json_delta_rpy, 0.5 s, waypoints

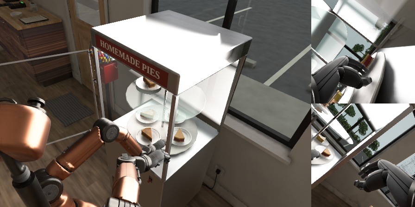R 434 -69 298, 46 -6 -89, 88 -10 46, 16, tips 13 25 105, 18 53 105, 4 54 105, -11 54 102. L 691 111 20, 62 -2 -78, -78 4 -63, 16, tips 12 -25 104, 18 -54 105, 4 -54 105, -11 -54 102. Camera -24 -434 1077, 58 53 -62, 71 -70 6

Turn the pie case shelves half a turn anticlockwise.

{"right": {"position": {"x": -0.1, "y": 0.1, "z": -0.1}, "middle": {"middle_x": 0.0, "middle_y": 0.1, "middle_z": 0.1}}, "left": {"position": {"x": -25.9, "y": 42.4, "z": 36.0}, "rotation": {"roll": 0.4, "pitch": 0.6, "yaw": -0.7}, "grip": 0.29, "thumb": {"thumb_x": 1.0, "thumb_y": 3.9, "thumb_z": 0.7}, "index": {"index_x": 0.0, "index_y": 0.5, "index_z": -0.3}, "middle": {"middle_x": 0.0, "middle_y": 0.3, "middle_z": -0.9}, "ring": {"ring_x": 0.0, "ring_y": 0.4, "ring_z": 0.0}}}
